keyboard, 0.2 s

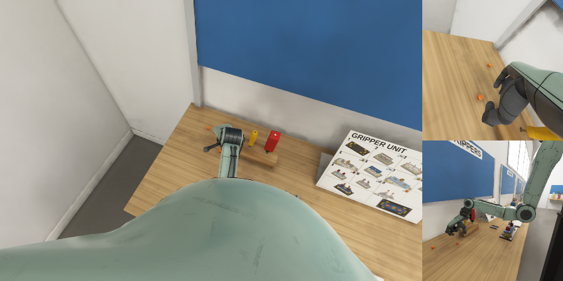R 53 865 483, 10 99 -6, -20 8 98, 26, tips 22 24 129, 22 86 130, 8 53 90, -14 48 80. Base. Camera 942, 0 86 51, 100 0 0

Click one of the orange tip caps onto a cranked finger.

> a2 f11 w7 e1 x2
